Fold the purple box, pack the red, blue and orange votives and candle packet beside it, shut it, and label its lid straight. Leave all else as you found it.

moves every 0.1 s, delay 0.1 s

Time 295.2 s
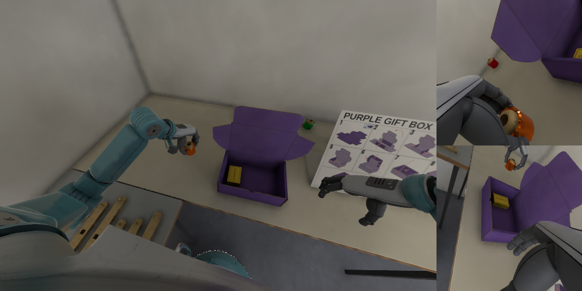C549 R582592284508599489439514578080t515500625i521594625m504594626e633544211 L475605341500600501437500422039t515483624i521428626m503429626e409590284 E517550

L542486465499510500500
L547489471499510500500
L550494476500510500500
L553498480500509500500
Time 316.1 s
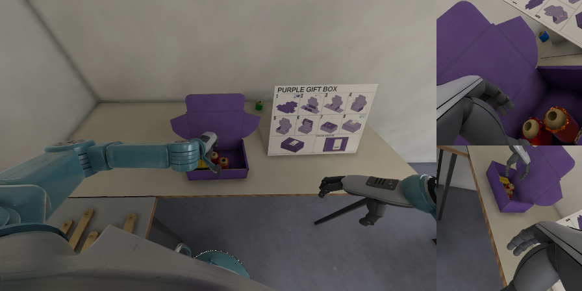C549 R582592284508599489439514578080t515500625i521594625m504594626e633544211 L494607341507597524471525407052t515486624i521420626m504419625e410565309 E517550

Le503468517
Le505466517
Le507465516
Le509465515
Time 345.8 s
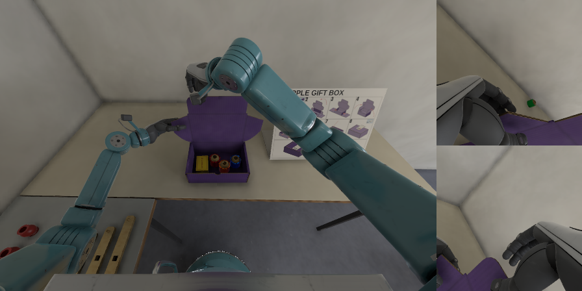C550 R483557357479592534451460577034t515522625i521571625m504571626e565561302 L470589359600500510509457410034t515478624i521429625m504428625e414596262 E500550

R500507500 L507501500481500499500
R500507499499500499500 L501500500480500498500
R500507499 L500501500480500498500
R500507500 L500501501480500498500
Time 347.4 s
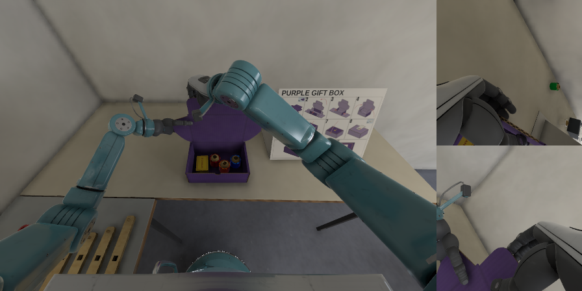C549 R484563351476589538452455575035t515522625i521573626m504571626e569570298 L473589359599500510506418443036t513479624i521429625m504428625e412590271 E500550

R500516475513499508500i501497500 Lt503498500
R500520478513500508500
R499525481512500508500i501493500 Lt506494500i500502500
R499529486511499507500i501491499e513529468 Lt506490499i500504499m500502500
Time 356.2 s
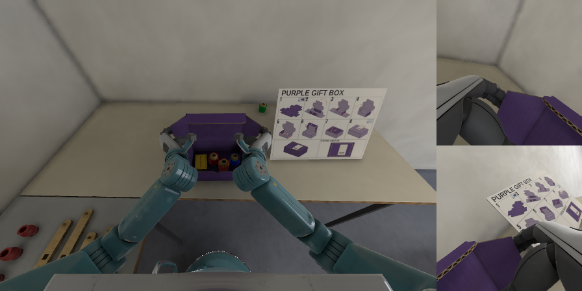C549 R527590348468540586594499535080t515500625i521595625m505594625e570603258 L469590347530541586594502467079t515500624i521405625m504406625e432604253 E500550

R483500488500495500500 L516499488500504500500
R488498490500491499500i500497500 L511498491500509500500i500503501
R495496492500485499500i500497500m499498500e519500491 L506496493501515500500
R500494494500482499500 L501494494501519501500m500502500
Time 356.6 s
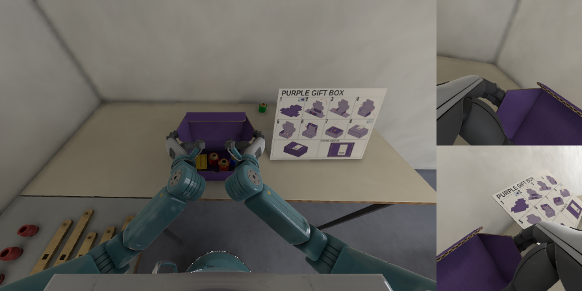C550 R521590343461541583590498543080t515500624i521595625m504595625e572603255 L475590342537541584591502459079t515500624i521405625m504405625e429604251 E500550

R503493494501480499500 L498493494501520501500
R503494495501480499500i500497501 L497494495501519501500i500504501e457488499
R503496497501480499500i501496501 L497496497501519501500
R503498500501481499500m501500500 L497498500500520501500
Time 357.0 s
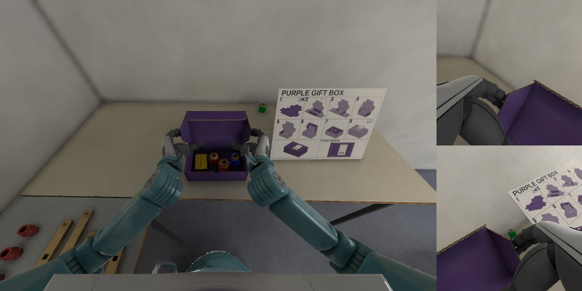C549 R522588340440541569575497566079t515500625i520595625m504593625e588599253 L475587340558540571577504436079t515500624i521405625m504407625e412599250 E500550

R503499501500481499500 L497499501500520501500i500504500
R503499501500480499500e541474506 L497499501500520501500
R504499502500480499500i501497501 L496500501500520501500i501503500m500499500
R505500502500480499500 L495500502500520501500
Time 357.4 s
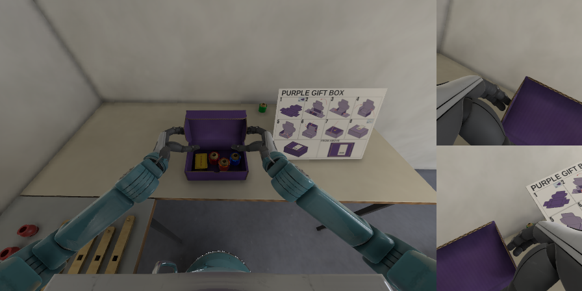C550 R522587340424542550553495584078t515500625i521593625m505593625e604589255 L475587339575541552555504417077t515500624i520408625m504407625e396589251 E500550

R505500502500480499500 L495500502500520501500
R505500502500483500500 L495499502500516501500
R503499502500491500500 L497499501500509500500i502502500
hold
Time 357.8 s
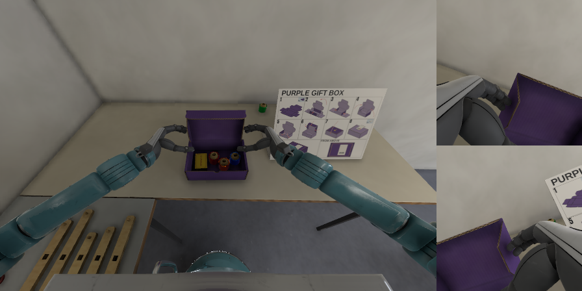C550 R524587340414542530531495595078t515500625i521592626m505593625e615579258 L473587339584543532534505406078t515500624i520408625m504406625e385578254 E500550

Li502501500
Ri501499500 L501500500
hold
Ri501499499
Le509513493
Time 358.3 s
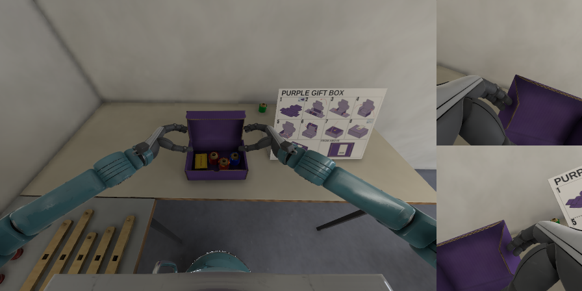C550 R524587340414542530530495595078t515500625i521592626m505593625e615579258 L473587339585542531533505406078t515500624i522408625m504406625e385578254 E500550

Li500500501e518524487
Ri501499500 Le523529484
Le526528485
Ri501500501 Le529528485
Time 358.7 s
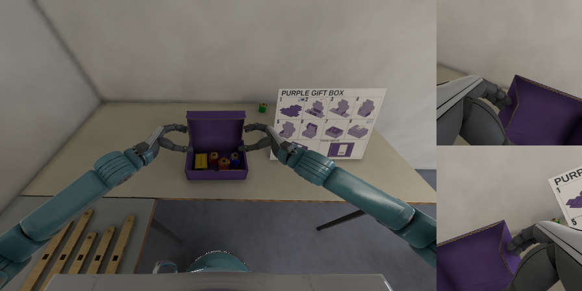C549 R524587340414542530530495595078t515500625i521593625m505593625e615579258 L473587339585542531532505406078t515500624i521407626m504406625e391586250 E500550

Le534528486
Li500501499e538527486
Le542525487
Le546522488
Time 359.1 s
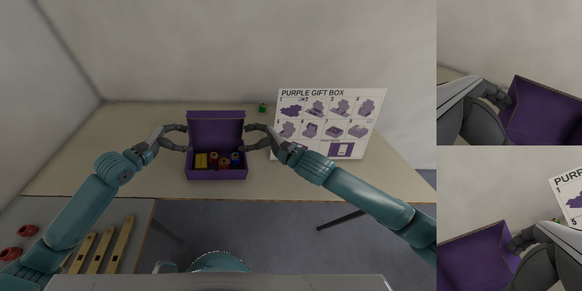C549 R524587340414542530530495595078t515500625i522593626m505593625e615579258 L473587339585542531532505406078t515500624i521407626m504406625e404597244 E500550

Le549519490
Le537512494
Ri500499500
hold
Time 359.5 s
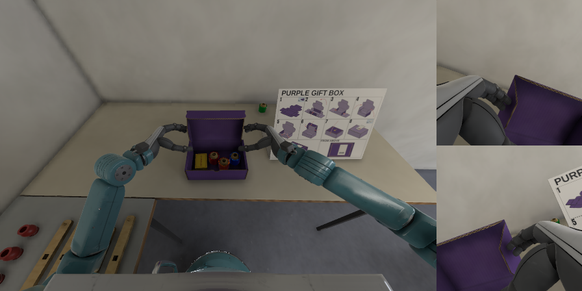C549 R524587340414542530530495595078t515500625i522593626m505593625e615579258 L473587339585542531532505406079t515500624i521406625m504406625e422605240 E500550

Li501502501
hold
hold
hold
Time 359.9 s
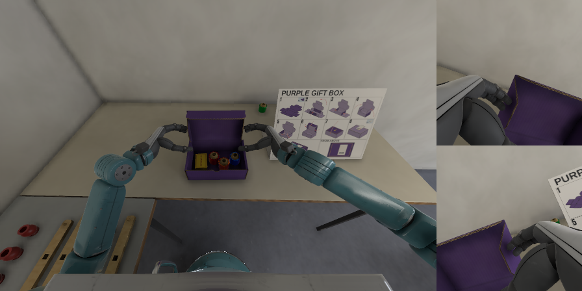C549 R524587340414542530530495595078t515500625i521593626m505593625e615579258 L473587339585542531533505406078t515500624i522406625m504406625e423605240 E500550

Re494509495
Re486521488 Li500502500
Re480527484
Ri500499499e476528484
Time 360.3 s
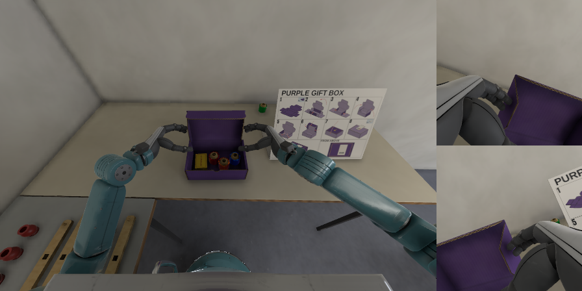C549 R524587340414542529530495595078t515500625i521593626m505593625e612583256 L473587339585542531533505406078t515500624i522407626m504406625e423605240 E500550

Re472527484
Re468527484
Re464526484 Li499501500
Ri501499501e460525485
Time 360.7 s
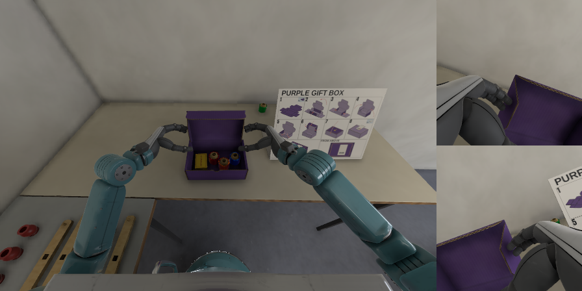C549 R524587340414542529530495595078t515500625i521593624m505593625e597597247 L473587339585542531533505406078t515500624i521407625m504406625e423605240 E500550

Re456523486
Re456519489
Re470511493
hold
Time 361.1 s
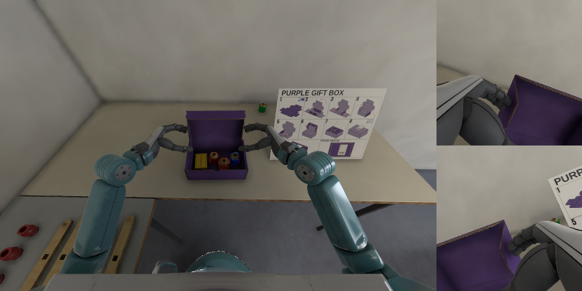C549 R524587340414542529530495595078t515500625i521593625m505593625e581604243 L473587339585542531532505406078t515500624i521407625m504406625e423605240 E500550

hold
Li501501500
hold
R500500501500499500500t500502500i500497500m500498500 L499500501500501500500t500496500i501503500m500502500
R508500506499496500500t500507500i500492500m500492500 L492500506499504500500t500491500i500509500m500508500
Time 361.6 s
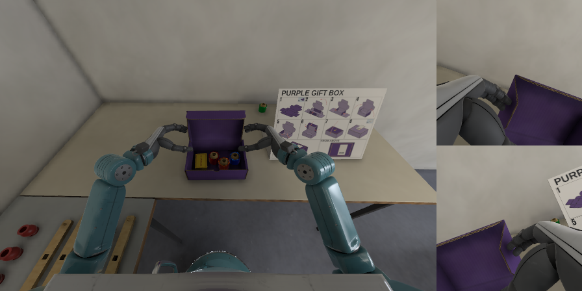C549 R524587340414542529530495595078t515500625i521593625m505593625e581604243 L473587339585542531532505406078t515500624i521407625m504406625e422605240 E500550

R518499512497492500500t500511500i500487500m500488500 L482498512497508500500t500487500i500513500m500512500
R524498515496490499500t500511500i500487500m500488500 L477498515497510500500t500487500i500513500m500512500
R525497515497489500500t500511500i500495500m500495500 L477497514498510500500t500498500i500501500m500501500
R520497512503488501500t500503500i500496500m500495500 L480497511504511499500t501495500i500503500m500501500
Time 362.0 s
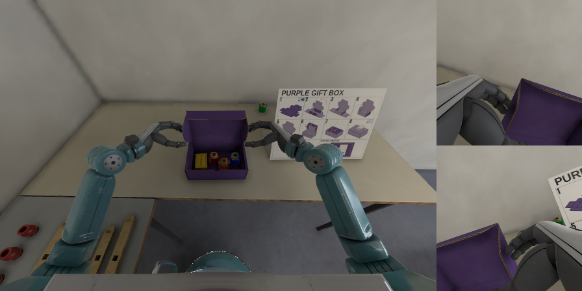C550 R531587344412544518519499598055t515511625i521580625m505581625e594597251 L466587343588543520522502402052t515487624i521420625m504418625e410599247 E500550

R516497510509487503500t500503500 L485497508510513498500t501491500i500506500m500502500e485490509
R513498508513487504500t500499500i500499500m499500500e508493506 L487498507513514496500t501489499m500505499e493494508
R513498508514487505500t500507499i500495499m500498499e499498508 L488498507513513496500t500499500i500502500m500504500e499496511
R512497508514487505500t500501500i500499500m500499500 L488498508514513496500m500503500
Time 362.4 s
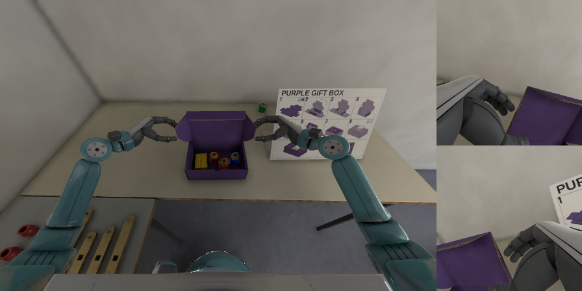C549 R538586348408539506501486599049t515514625i521578625m504578625e598594255 L459585347592538509504515401041t516479624i521425625m504420625e406596252 E500550

R511497508514486505500t500505500i500497500m500498500 L489497508514514496500
R509497509514486504500t500499500i500501500m500500501 L491496509514513497500
R506496510515487503500i500501500 L493496510514513498500
R502494514516488500500 L498495513515512500500
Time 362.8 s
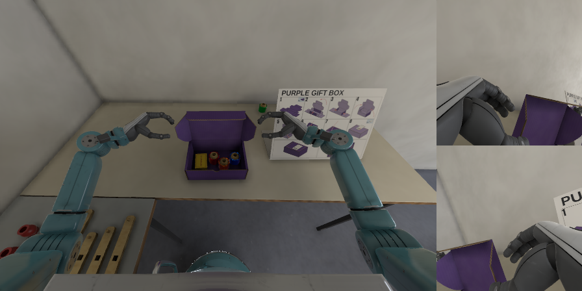C550 R542584351405532496486469594044t515518624i521576625m504577625e595593261 L455584349594533500488532406045t515483624i521423625m504422625e408595258 E500550

R497493517516489498500 L503493517516511502500
R494492519516490496500 L506492520517510504500
R493493519516490496500 L507493520516510504500
R490493516516491497500 L509494516515508503500
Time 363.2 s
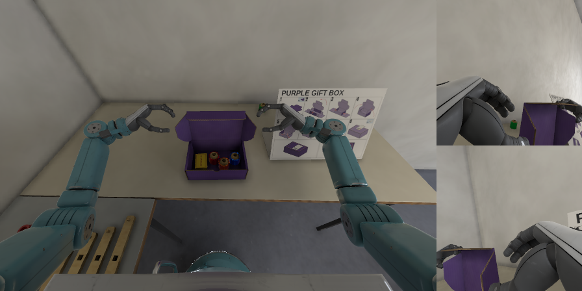C550 R541581358408536488469447579046t515516624i521577625m504577626e588586278 L456581357593537491471554421045t515483624i521423625m504423625e413587276 E500550

R486494512514493498500 L513494512513506502500
R481495506511496499500 L519495506511504501500
R477496500509498501500 L523496501509502500500
R478497494509499501500 L522496495509501499500
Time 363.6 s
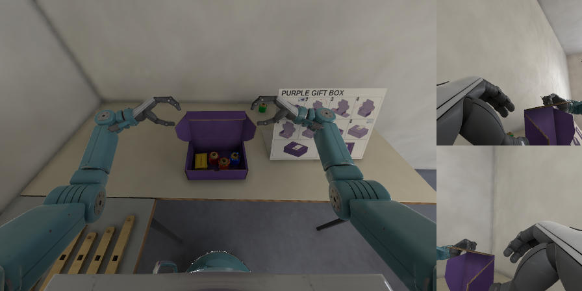C550 R535579362409540487461434564046t515516624i521577625m504577626e582582285 L462579361591540490464566435045t515483624i521423625m504423625e419584282 E500550

R480497490510499501500 L520496490510501499500
R484499491508499502500 L517499491508501499500
R487503494505499502500 L513503494505501499500
R492505493504499501500t500501500 L508506494504501499500
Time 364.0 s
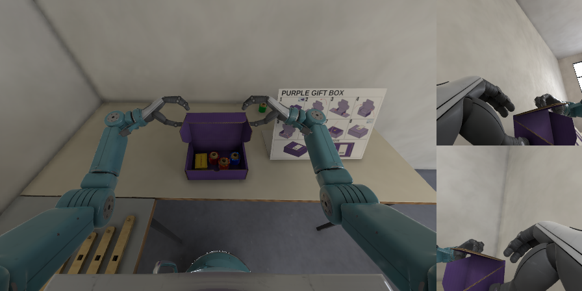C549 R527578359409540491462426555047t515516624i521577625m504577626e578586283 L470578358591540494463574444046t515484624i521423625m504423625e422587280 E500550

R496506489505499501500 L504507489505502499500
R499506484508498501500 L502506484508502499500
R500505481510498501500 L501505480510502499500
R500506480510498502500 L501506479510502499500
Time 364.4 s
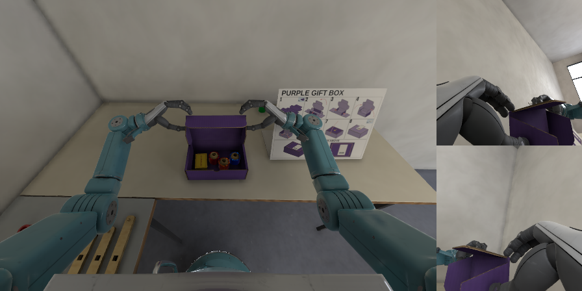C549 R526580354409540492462420547046t515516624i521577625m504577626e578590278 L472580353592540495463579452046t515483624i521423625m504423625e423591276 E500550

R500507479509497502500 L501507479510503498500
R499509480509497501500 L501509480509503498500
R499510481508498501500t501500501 L501510481508502499500
R499511482506498501500 L501511482506502499500
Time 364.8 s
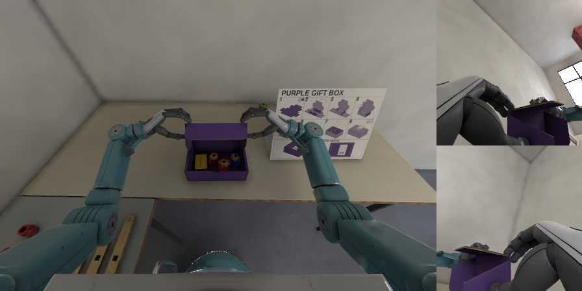C549 R526583346408539495462414534046t514517624i521578625m504577626e578594272 L472583345592539498463586465046t515483624i521422625m504423625e424595270 E500550

R499512482505498501500 L501512482505502499500t501500501
R500513482 L501513483503501500500i500502500
R500513483 L501513483
R500513483496501500500 L501513483495499500500
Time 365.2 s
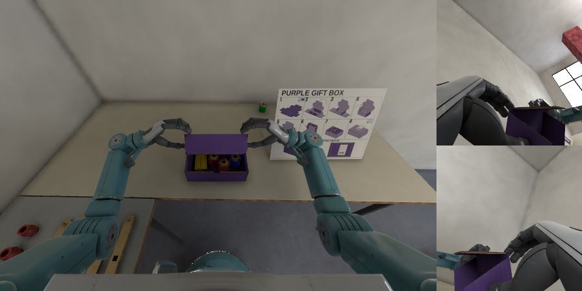C550 R526588338408538495462412528046t515517625i521577625m504577626e578598266 L472588337592538499463588471046t514484625i521422625m504423625e424599263 E500550

R500513484490502499500 L500513484490498501500i501502500
R500511486486503498500e509507477 L500511486486497501500
R500509489484504498500t501500499 L500509489484496502500t502499499
R500506493483504498500 L500506493483497502500
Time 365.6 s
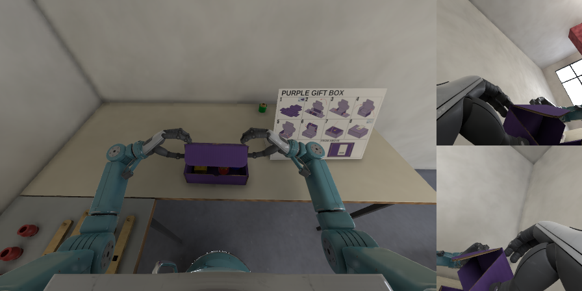C549 R526593332408539493461417539046t515517625i521577625m504577626e579600259 L472593332592539497463584459047t514484625i522422625m504423625e423601257 E500550

R500503497482503497500 L499504497482497502500i499503500
R500501499481503497500 L499502499481497502500e487499491
R501501500480503497500t501500500 L499502499480497503500
R501501499480503497500 L499501499480497503500
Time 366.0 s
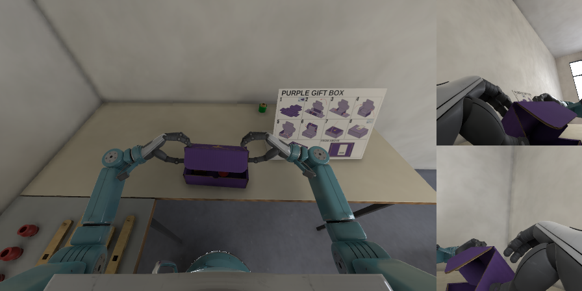C550 R526595330410541486461434564046t515516624i521577625m504577626e585601253 L472594329591540489463566435046t516483624i521422626m504422625e418602250 E500550

R501501500482503497500 L499501499481496503500
R501501500488503498500 L500502499488497502500t499500500
Rt499500500
R500500500 L500501500499500500500m499503500
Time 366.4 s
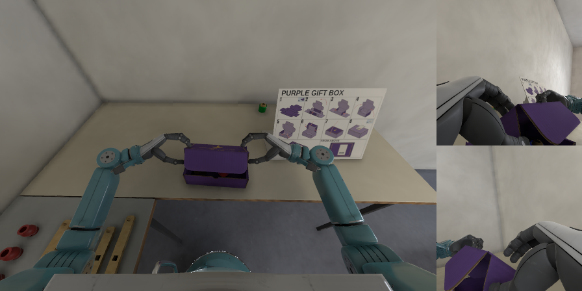C549 R527595330411540481461451578046t516516624i521577625m504577626e588600252 L471595329590540485464549421046t516483624i521424626m505421625e415601249 E500550

hold
hold
R499499496494501499500t500495500i500505500m500505499 L500500498494501501500t500505501i500495500m500498500
R499498492488503499500t500489500i500511500m500511499 L500500497488501503500t500511501i500487500m500491500
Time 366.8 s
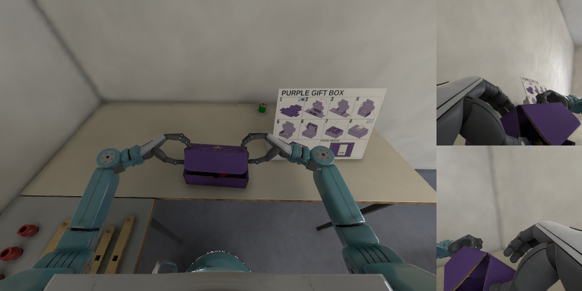C550 R527595329411540480462454580047t515516624i521578625m504578626e589600251 L471594328590540483464546419047t515484624i521423626m504421626e414601249 E500550

R500498490485504498500t500484500i500516500m500516499 L500499496486501503500t500516500i500482500m500483499
R500498490485504498500t500485500i500514500m500514500 L501499495486500503500t500515500i500484500m500481499
R499499491485504498500 L501498495485500503500m500484498
R499499491486504498500 L500499495485501503500i500497500
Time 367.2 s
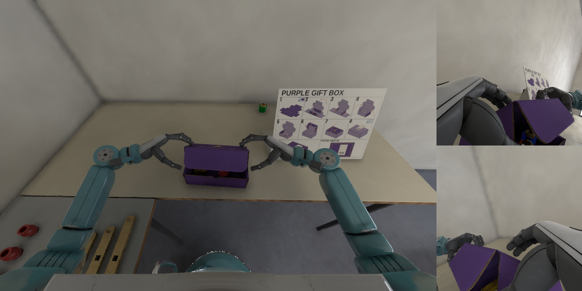C549 R526594325410538477466473590081t515499624i521595625m504595625e594599247 L471594326588539474462527412084t515501625i521404626m504400625e410599249 E500550

R499499490486504498500 L500498496485501503500
R499499490486505498500 L501499496486500503500m499501501
R496500492487507499500 L504499496488497501500m499503501
R491501494490510501500 L509501496490493500500m499505501
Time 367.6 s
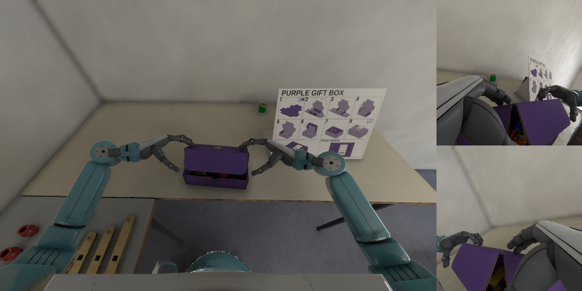C550 R526593321410536476471490595084t515497624i521596625m505597625e597597244 L472593324587537467461509408088t515503625i521404626m504396624e406597250 E500550

R485502497494514503500 L515503496494488498500m499506501
R481503499497516503500 L518503497497485497500m499507501
R487501500499511502500m499498501 L513502498499489497500m500507501
R495500500 L506501499500495499500m500506501
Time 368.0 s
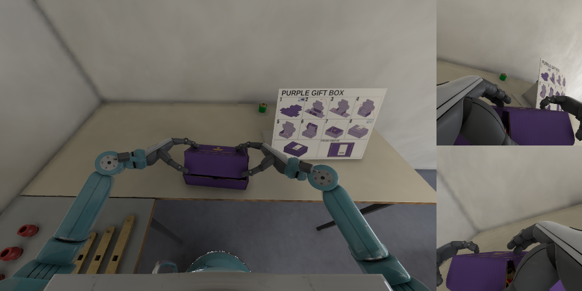C549 R519594321405532493491497600084t515497624i521596625m504596625e594600236 L478594324593531481479503402085t515503625i521404626m504402625e409600243 E500550

Lm500505501
hold
Rm500500499
hold
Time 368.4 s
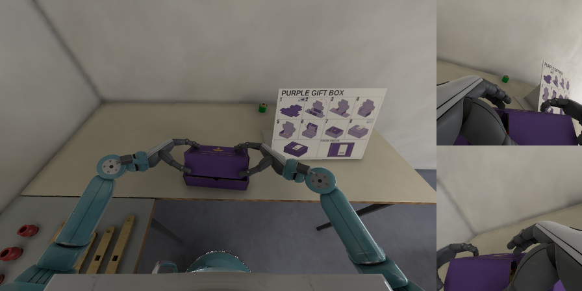C549 R519594321405532493492497600083t515497624i521596625m504595626e593600236 L478594324593532482480503402084t515503625i521404626m504404625e409600242 E500550

R500500500501500500500t500504500i500497500 L500501500500501500500t500499500i500501500m500501500
R500502499505500499500t500506501m500499500 L501502500504502501500t500497500i500504500m499500500
R500503499509500497500t501517501i499489501m500494500 L502503501509503502500m499500500
R500503499511500496500t501528499i499482500m500489500 L502503501511504502500t500497500i500503500
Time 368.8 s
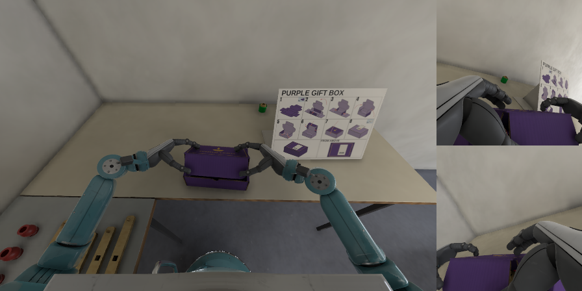C549 R519595321406534495492491599075t515503625i521592625m504594625e593600235 L479595324592534482478509403080t515500625i521407626m504404625e410600242 E500550

R500504501511500496500 L502504503511504502500t500497500
R501509505510500497500t499511499i500492500m500491500 L502509506510502501500t500499500m500501500
R501514509508500497500i500495499m500488499 L502513510509501501500t500494500i500504500m501504500
R502518513504500498500t499500500i500498500m500490500 L502515513t500492501i500506501m501505500
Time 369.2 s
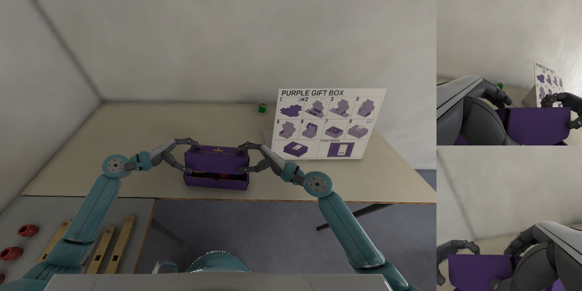C549 R519597323408538501491476597046t517520624i521577626m505586625e593601234 L479598327591539484474523406075t515498625i521409626m504405625e413601244 E500550

R502518514t498499500m499493500 L501515514t500500499i500500499m500503500
R501513510t498499499i500502500m499496500 L501510510t500500499i500501500m500501500
Ri500503500m499498500 Lt500505499i500497499
Rt499501500 Lt500503500i500498500
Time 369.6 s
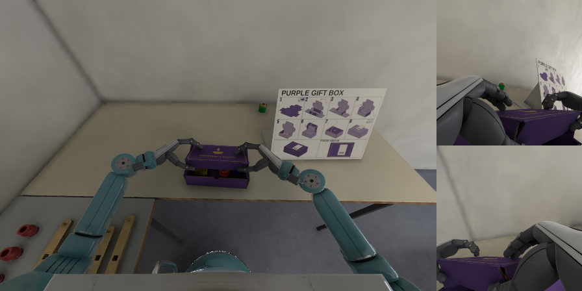C549 R520601327408539501491475596050t516514624i521577625m506582625e592601237 L480602330591539484473524407071t515496624i521411626m504408625e415601247 E500550

Lt500503500
Rt499501500i500502500
Lt500499500
Lt500499500
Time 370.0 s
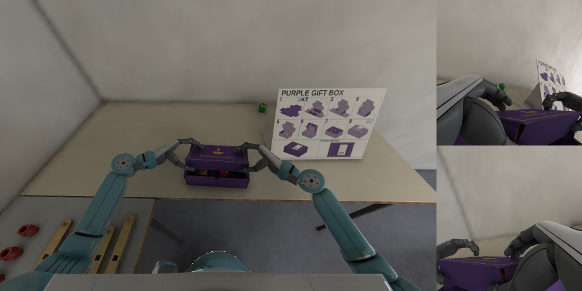C549 R520602327408539501491475596054t516512625i521579625m506582625e592601237 L480602330591539484474524407075t515498624i521409626m504408625e415601247 E500550

L499501501
hold
L500500501
hold
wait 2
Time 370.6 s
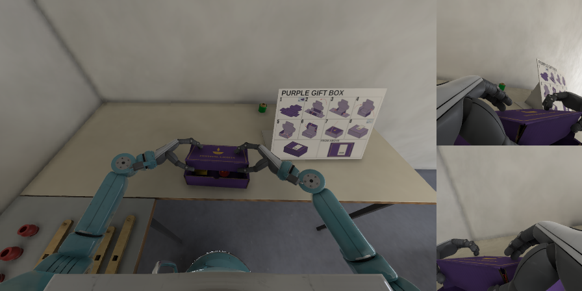C549 R520602327408539501491475596054t516512624i521580625m506582625e592601237 L480602330591539484474524407074t515498624i521409626m504408625e415601247 E500550

R501504503499499500500t499501500i500502500m499500500 L500501500501499500500
R501504505t499496500i500506500m498504500 L500502500502498500500
R501505505498498500500t499491500i500511500m498509500 L501502500502498500500
R501505504t499491500i500511500m499509500 L501502500501498500500
R501508499500499500500t498493500m499508500 L500507495502498500500
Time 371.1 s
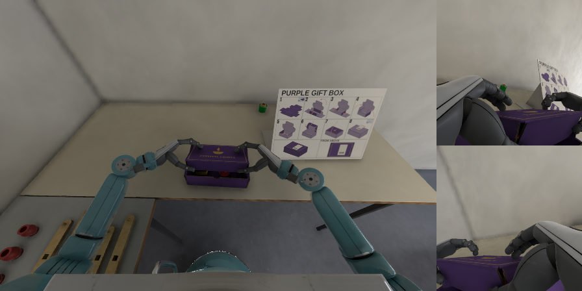C549 R520603328408539499489476596069t516505625i521588625m504589625e592601239 L480603330591539487476526407074t515498624i521409626m504408625e415602245 E500550

R500510494502499499500t498495500m500505500 L499511491502499500500
R499509494502500499500 L500509493
R499505497m499500500 Lm499504500
Rt500504500i500497500m499498500 Lt500496500i500502500m499502500
